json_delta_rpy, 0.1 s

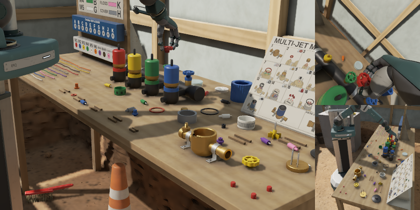R 308 645 198, 0 0 -100, 38 92 0, 38, tips 15 19 124, 24 72 125, 6 72 126. Base. Camera 1016 -847 504, -43 85 -32, 89 45 1

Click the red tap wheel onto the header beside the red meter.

{"arm": {"grip": 0.24}, "base": {"forward": 0.2, "left": 0.0, "turn_left": 3.2}}
